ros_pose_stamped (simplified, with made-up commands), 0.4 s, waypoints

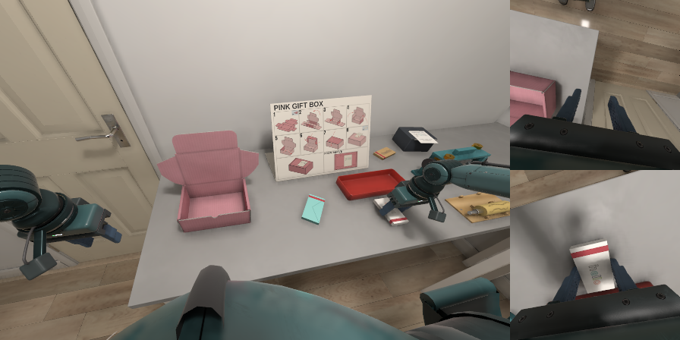R 378 -545 23, 14 2 -99, 2 100 2, 54. L 375 284 153, 17 -1 -98, 4 100 -1, 50. Base. Head -11 43. Camera 111 -17 554, 72 -14 -68, -20 -98 0
right_pose: {position: {x: 0.3777, y: -0.5448, z: 0.0232}, orientation: {x: 0.013, y: 0.997, z: 0.010, w: 0.071}}
right_gripper: {position: 0.0543}
left_pose: {position: {x: 0.3752, y: 0.2842, z: 0.1526}, orientation: {x: 0.019, y: 0.996, z: -0.005, w: 0.087}}
left_gripper: {position: 0.0501}
base: {forward: 0.0000, left: 0.0000, turn_left: 0.000}
head: {pan: -0.199, tilt: 0.752}

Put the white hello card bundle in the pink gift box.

right_pose: {position: {x: 0.3709, y: -0.5449, z: 0.1124}, orientation: {x: 0.009, y: 0.997, z: 0.010, w: 0.072}}
right_gripper: {position: 0.0505}
left_pose: {position: {x: 0.3749, y: 0.2844, z: 0.1528}, orientation: {x: 0.019, y: 0.996, z: -0.005, w: 0.088}}
base: {forward: 0.0001, left: -0.0001, turn_left: 0.000}
